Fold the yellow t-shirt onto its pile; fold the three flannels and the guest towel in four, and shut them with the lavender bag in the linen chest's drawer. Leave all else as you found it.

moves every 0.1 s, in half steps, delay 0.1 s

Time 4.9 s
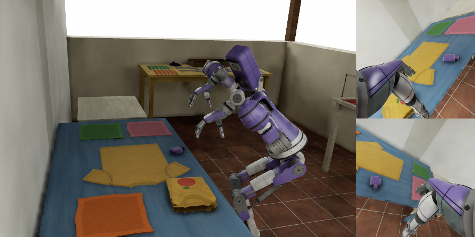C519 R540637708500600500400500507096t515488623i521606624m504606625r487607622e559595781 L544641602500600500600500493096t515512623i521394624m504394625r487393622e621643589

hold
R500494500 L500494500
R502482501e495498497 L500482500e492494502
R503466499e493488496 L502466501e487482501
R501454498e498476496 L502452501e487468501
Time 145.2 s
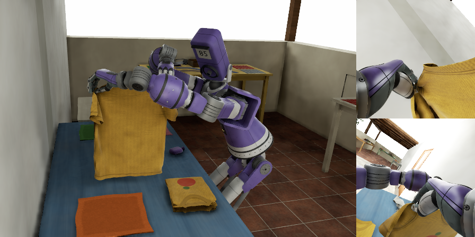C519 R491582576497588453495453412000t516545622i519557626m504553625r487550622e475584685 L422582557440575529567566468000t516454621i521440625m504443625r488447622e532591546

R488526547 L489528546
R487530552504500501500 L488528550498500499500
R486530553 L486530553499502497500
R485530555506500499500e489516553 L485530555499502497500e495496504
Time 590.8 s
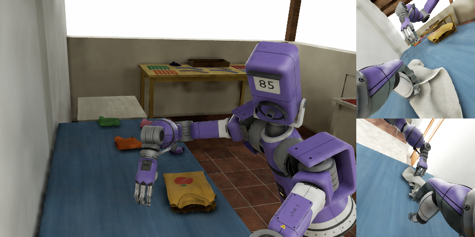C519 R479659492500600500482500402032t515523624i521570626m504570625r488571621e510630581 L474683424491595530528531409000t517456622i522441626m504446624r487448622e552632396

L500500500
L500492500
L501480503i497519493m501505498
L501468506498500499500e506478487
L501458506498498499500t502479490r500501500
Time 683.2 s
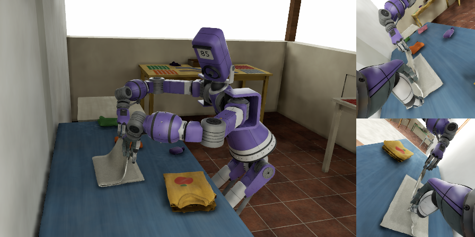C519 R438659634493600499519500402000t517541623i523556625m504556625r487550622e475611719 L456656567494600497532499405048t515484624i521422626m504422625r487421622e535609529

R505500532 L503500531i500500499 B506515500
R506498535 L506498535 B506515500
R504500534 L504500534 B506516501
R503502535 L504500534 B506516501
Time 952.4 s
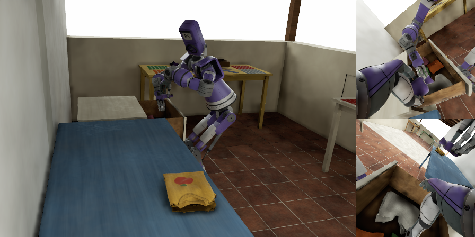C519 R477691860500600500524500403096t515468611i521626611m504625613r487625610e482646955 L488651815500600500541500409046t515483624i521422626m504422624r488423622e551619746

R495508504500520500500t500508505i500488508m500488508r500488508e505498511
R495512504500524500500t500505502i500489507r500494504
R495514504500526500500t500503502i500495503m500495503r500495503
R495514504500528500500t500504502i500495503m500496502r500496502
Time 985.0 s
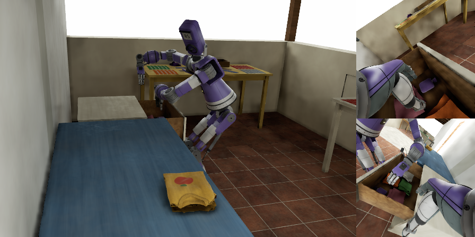C519 R431661957500600500517500401096t515490624i521604625m504605625r487605621e495602982 L475704912507600501517500401064t515493624i521414626m504414625r488413622e497652817

L499486483
hold
hold
Lt501500500
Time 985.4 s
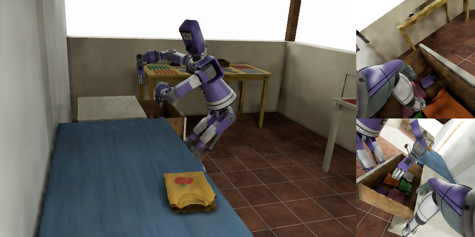C519 R431661957500600500517500401096t515490624i521604625m504605625r487605621e495602982 L475699906507600501519500402064t515493624i521414626m504414625r488413622e497651811

Lt516493501i501491499m500496501r500499500
Lt543469494i503472493m500482501r499490500
Lt554444478i504456483m500458494r498475498
Lt537428460i505457476m501449485r496459488
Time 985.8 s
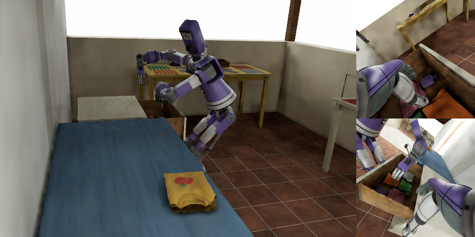C519 R431661957500600500517500401096t515490624i521604625m504605625r487605621e495602982 L475699906507600501519500402063t545477624i523395622m504402627r487407622e497651811

Lt502431454i503476483m501459482r496455478
Lt484455468i502490491m501479486r497469480
Lt488482487i501494494m500490491r499490492
Lt494497500i501500500m500503502r500502501
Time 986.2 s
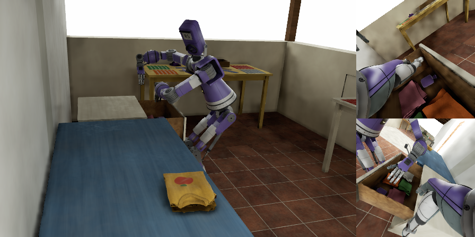C519 R431661957500600500517500401096t515490624i521604625m504605625r487605621e495602982 L475699906507600501519500402030t565403578i526362603m505354610r483360603e497650811

Lt496507510i501511510m500550520r501531518
Lt488514516i502519515m500598499r505580510
Lt478519516i502522515m501595457r507597468
Lt479514508i502516509m502556442r505569443
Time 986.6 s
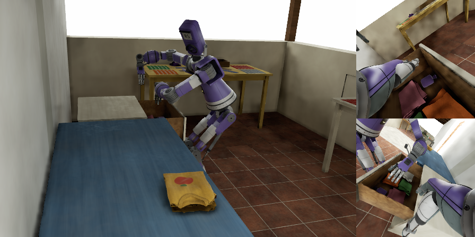C519 R431661957500600500517500401096t515490624i521604625m504605625r487605621e495602982 L475699906507600501519500402000t552409589i528374612m503429620r486418620e497651811

Lt486508503r502523449
Lt493503500i500507504m500501488
Lt498503501i499505503m500500493r500498493
Lt500503502m500499495r500499497
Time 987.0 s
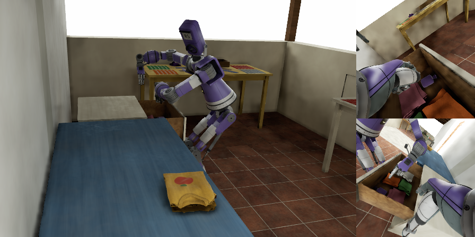C519 R431661957500600500517500401096t515490624i521604625m504605625r487605621e495602982 L475699906507600501519500402000t533420594i529387620m506460569r490463561e497651811

Rt516510502i501507497m500503500 Lt500502501
Rt547538496i503519491m500517497r499508498 Lt500501500
Rt559568479i505532480m500531490r498519493
Rt538586459i505530478m500539481r496530484
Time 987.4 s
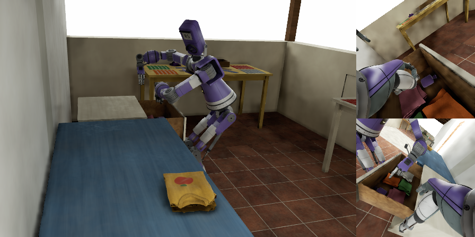C519 R431661957500600500517500401090t549511624i523617619m504615624r487610620e495602982 L475699906507600501519500402000t533422595i529390621m506460564r490462559e497651811

Rt499578456i503518484m500527484r496526484
Rt481548471i501508491
Rt484520489m500507494r499509491
Rt490505500i501498501m500496504r500504496
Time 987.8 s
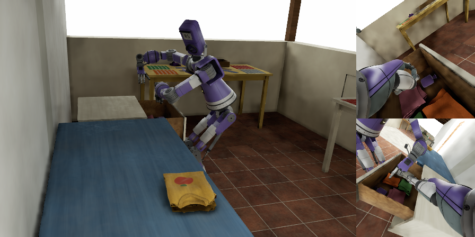C519 R431661957500600500517500401032t564598577i526641600m504649607r483639603e495602982 L475699906507600501519500402000t533422594i529390621m506460564r490462559e497651811

Rt492495509i502489510m500453521r501478514
Rt487487515i502476519m501403504r505422515
Rt480481515i502473518m501401455r507398476
Rt479485511m501441438r506426441
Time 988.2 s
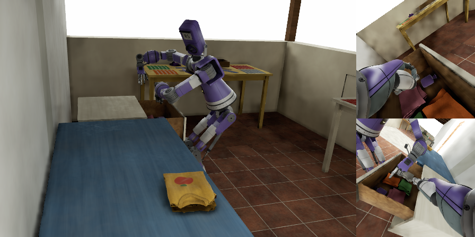C519 R431661957500600500517500401000t551592589i528625613m505575622r486588621e495602982 L475699906507600501519500402000t533422594i529390621m506460564r490462559e497651811

Rt485491503
Rt494498498i500497502
Rt499498499r500501494
R501500498t500498501m500500499 L499500497
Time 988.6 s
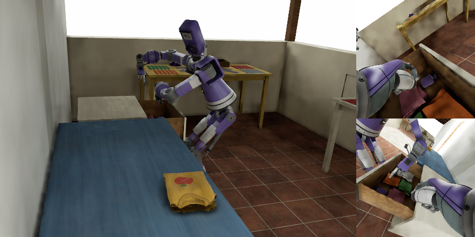C519 R431661957500600500517500401000t533581593i529611621m505540565r490537560e495602982 L475699906507600501519500402000t533422594i529390621m506460564r490462559e497651811

R504504491t500497501 L504500483498500499500
R509508479502498501500 L508502467496498499500
R513512466502498504500 L513504448493498500500
R517516456504498505500 L515504433491498499500e508488445
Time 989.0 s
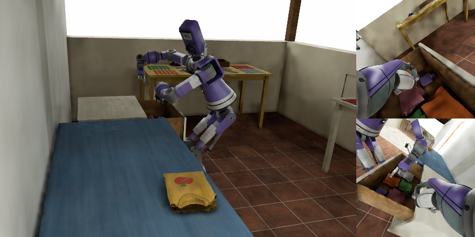C519 R432662954499600501518501402000t533578594i529610621m505540564r490538559e496603983 L476699901507600499520498402000t533422594i529390621m506460564r490462559e498650806

R521520447504496505500 L519506421488498497500
R523524441504496505500 L519506417489498495500
R522526438504496505500 L519508421489498495500
R523528436504496505500 L517508427489498498500
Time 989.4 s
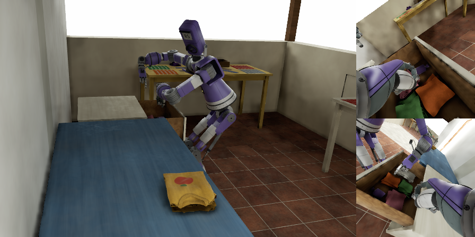C519 R436667942495600504520505402000t533578594i529610621m505540564r490538559e498604984 L480700885509599492521490403000t533422594i529390621m506460564r490462559e502648793

R520528437504496505500 L517510439489498498500
R520530437504496505500 L514510447491498496500
R519530436506498506500 L510510456492498497500
R518532433504498508500e481496489 L508510462492498497500
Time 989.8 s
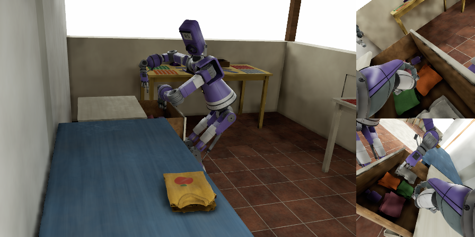C519 R440673929492599507522509403000t533578594i529610621m505540564r490538559e496604983 L483702872511598485522483404000t533422594i529390621m506460564r490462559e505647785

R519532428504496508500e473492482 L509512468492498497500
R519532428506496509500e469496477 L509512472494498498500
R521534425506496509500e464504471 L509514472494498498500
R519536424506498509500 L508516474495498497500
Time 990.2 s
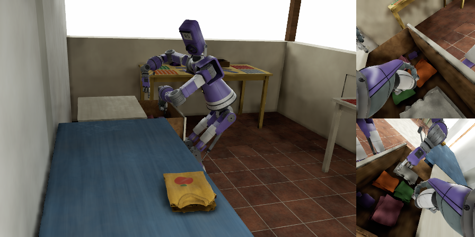C519 R444680914485598512524515404000t533578594i529610621m505540564r490538559e490603978 L485704865512597481523478405000t533422594i529390621m506460564r490462559e508646781

R517538425506498509500 L506516477495498497500
R517540427507498507500 L506516477495498497500
R516542429506496506500 L506516480
R513542434504498505500e457522452 L505518482497498498500
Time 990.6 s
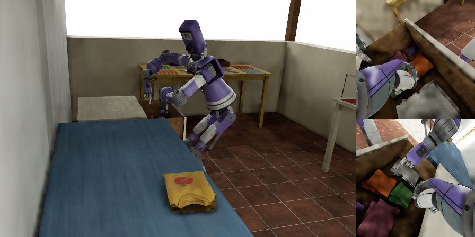C519 R447688898480596517524522405000t533578594i529610621m505540564r490538559e479604968 L486708860515596477524474406000t533422594i529390621m506460564r490462559e510646779

R513544441502498504500 L503520485
R509548446 L504520486
R508552452 L503522488
R505558456 L503524488
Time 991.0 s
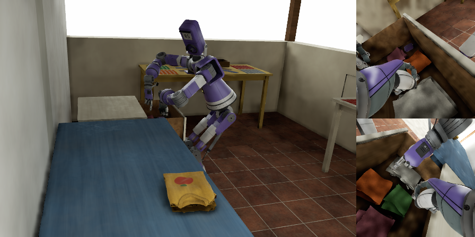C519 R449698886478596519525524406000t533578594i529610621m505540564r490538559e471610958 L487712857515596476525473407000t533422594i529390621m506460564r490462559e512648777

R505564460 L502526489
R503566463 L501528491e504504498
R502568468e488550461 L503530492
R501562474e493550467 L502526494
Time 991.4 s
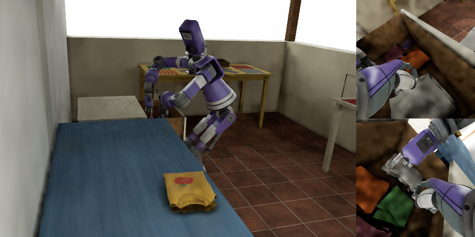C519 R450712878478596519525524406000t533578594i529610621m505540564r490538559e467619949 L488718854515596476525473407000t533422594i529390621m506460564r490462559e513649777

R499550483 L501522496
R499536487 L499516497
R497518493
L500502500
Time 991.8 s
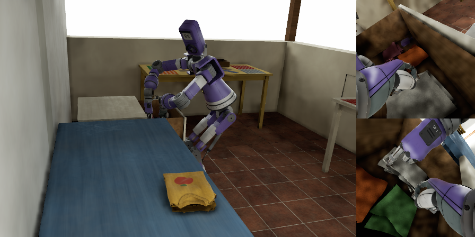C519 R450721874478596518525524406000t533578594i529610621m505540564r490538559e467625944 L488722854515596476525473407000t533422594i529390621m506460564r490462559e514650777

R500500500
hold
L500502500
R501506498502500501500 L499508502
R502514497 L499514502
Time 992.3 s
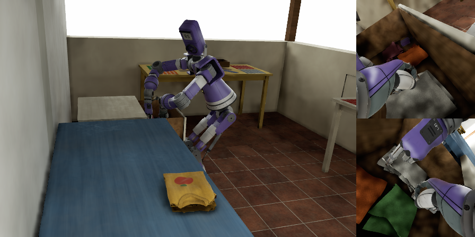C519 R450721874477596518525524406000t533578594i529610621m505540564r490538559e467625944 L488722854515596476525473407000t533422594i529390621m506460564r490462559e514651777

R504518498 L499518502
R504518498 L497518501
R503518495 L497518501497500501500
R503518495 L497518501
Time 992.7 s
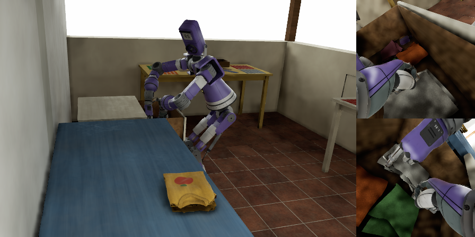C519 R451725873477595519525525406000t533578594i529610621m505540564r490538559e467628942 L487726854516596476525473407000t533422594i529390621m506460564r490462559e515652779

R503518495 L497520501
R502516497 L497518501
R501510498 L500510500
hold
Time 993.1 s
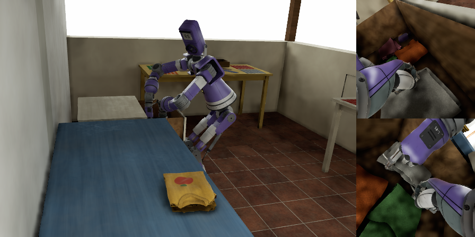C519 R451728872477595519525525406000t533578594i529610621m505540564r490538559e467630941 L487729854515596475525472407000t533422594i529390621m506460564r490462559e515653780

L500500500
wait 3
R500502500 L500502500
L500504500
R500504500
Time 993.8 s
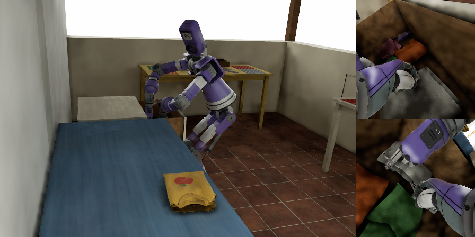C519 R451729872477595519525525406000t533578594i529610621m505540564r490538559e467630941 L487730854515596475525472407000t533422594i529390621m506460564r490462559e515654780

L500502500
R500502500 L501502498
R500502500 L501504498
R500504500
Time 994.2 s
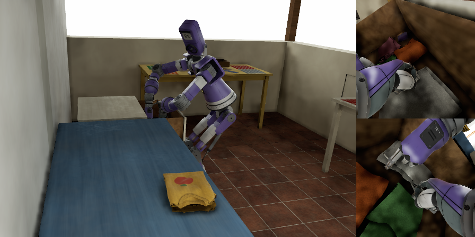C519 R451730872477595519525525406000t533578594i529610621m505540564r490538559e467631941 L487731854515596475525472407000t533422594i529390621m506460564r490462559e515654780

L500502500
R497502501 L500502500
R497502501 L500504500
hold
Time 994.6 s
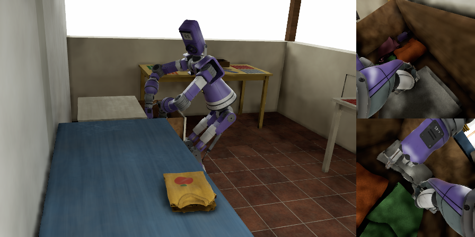C519 R451730872477595519525525406000t533578594i529610621m505540564r490538559e467631941 L487731854515596475525472407000t533422594i529390621m506460564r490462559e515654780

R500502500 L500502500
R500504500 L500502500
hold
R500502500 L501504498
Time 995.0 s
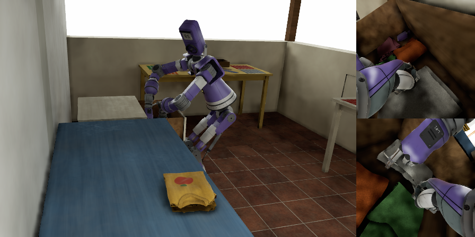C519 R451731873477595519525525406000t533578594i529610621m505540564r490538559e467632941 L487732854515596475525472407000t533422594i529390621m506460564r490462559e515654781

R500502500
R500504500
R498504499 L502502501
hold
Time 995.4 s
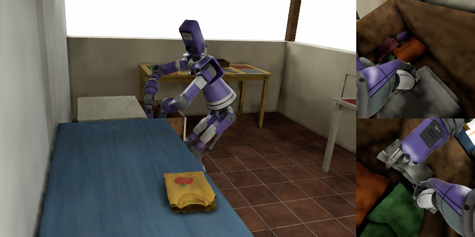C519 R451732872477595519525525406000t533578594i529610621m505540564r490538559e467632940 L487732854515596475525472407000t533422594i529390621m506460564r490462559e515655781

L500502500
Ri499499500
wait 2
R500502500 L500502500
R499504502 L501506498
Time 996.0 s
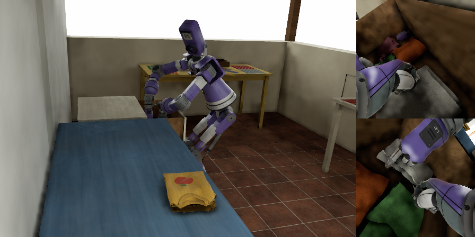C519 R451732872477595519525524406000t533578594i528610621m505540564r490538559e467632940 L487732854515596475525472407000t533422594i529390621m506460564r490462559e515655781

R499506502 L502508497503500499500
R499506502 L501508496
L501506496
R500504500i500499500
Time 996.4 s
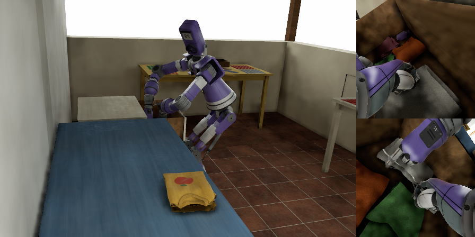C519 R451732872477596518525524406000t533578594i528610621m505540564r490538559e467632940 L487734853516596477525473407000t533422594i529390621m506460564r490462559e516655780

hold
Li500501500
Ri501500500 L500504500
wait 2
Li500501501
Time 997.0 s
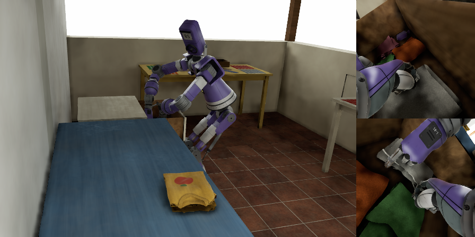C519 R451732872477596518525524406000t533578594i529610621m505540564r490538559e467633940 L487734853515596477525474407000t533422594i529390621m506460564r490462559e516655780

hold
Ri500500501
hold
L501502498
hold
Li500501500
R499504502502500501500
Ri501501499
R499502502
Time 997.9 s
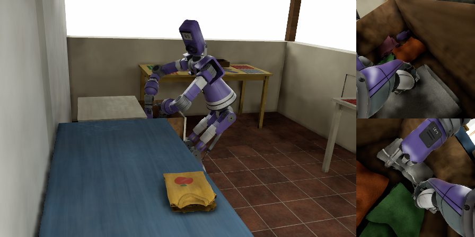C519 R451732872477596518525524406000t533578594i529610622m505540564r490538559e467633940 L488734853516596477525474407000t533422594i529390621m506460564r490462559e516655780

R499502502501500503500 L501504498498500499500
R497502501 L503504499
R496504499501500503500 L504502501499500497500
R496502499501500503500 L504502501
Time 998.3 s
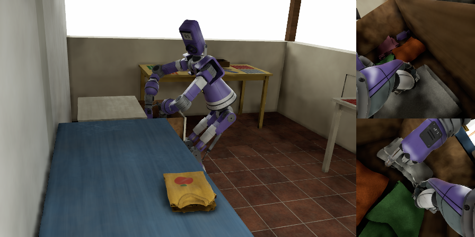C519 R450732872476595517525523406000t533578594i530610621m505540564r490538559e468633941 L488734853516596477525474407000t533422594i528390621m506460564r490462559e516655780

R494502501501500503500i499500500 L504502501499500497500
R493502500501500506500 L506502502498500496500
R491502499501500506500 L508502503499500494500
R490502501501500506500i498499501 L509502501
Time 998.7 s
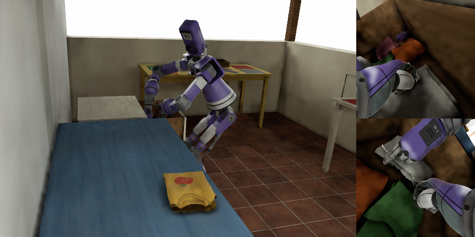C519 R449732872473595517525524406000t533578594i530611621m505540564r490538559e468633941 L489734854519596477524473407000t533422594i528391621m506460564r490462559e516655781

R490502501501498506500i498498501 L509502501501498496500
R490500501500498507500 L508502503i501500500
R490500501 L508502503501498496500
R489502502498500506500 L508502503501500496500
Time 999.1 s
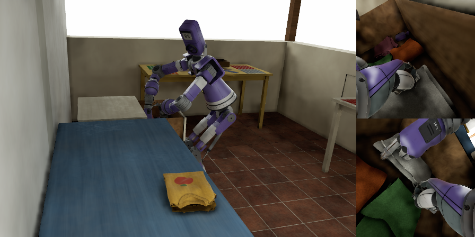C519 R448732872470594516525524406000t533578594i528611621m505540564r490538559e468633941 L491734854521595478525473407000t533422594i529391621m506460564r490462559e517656780

R487502501500500507500i500498501 L508502503501500496500
R488500499500498507500 L509502504499500494500
R488500499500498507500 L509502504500498493500i500499500
R488502499498500506500i500498500 L509502504502498494500
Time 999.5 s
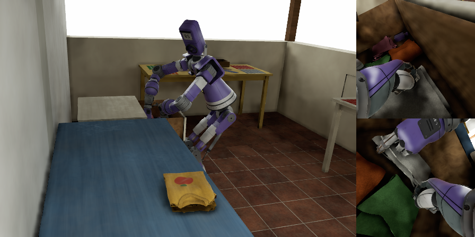C519 R445732872466593515525524406000t533578594i528610622m505540564r490538559e468634942 L493734855525595479524473407000t533422594i529390621m506460564r490462559e517656781

R488500499498500506500i500498500 L512502503502498494500
R488500499499498509500 L512500503
R488500499499498509500 L509500504501500496500i500501500
R491500499 L507500504501500496500
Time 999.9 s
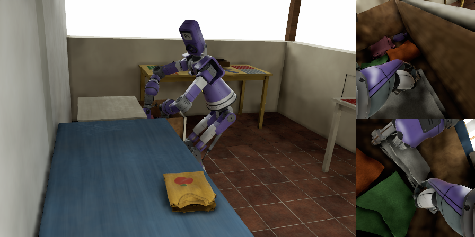C519 R443732872460591513525524406000t533578594i529609621m505540564r490538559e469635943 L495734856529594480524473407000t533422594i529390621m506460564r490462559e518657781

R496500499501500503500 L503502502
Ri500500501
R500502500 L501504498
hold
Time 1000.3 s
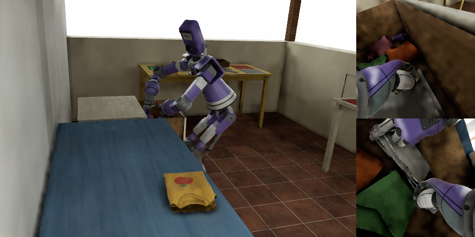C519 R442731872459591513524524406000t533578594i529609622m505540564r490538559e469635943 L496734856530594481524473407000t533422594i529390621m506460564r490462559e518657781

hold
Ri500501499
L500502500498500499500
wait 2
R499498502 L499500502
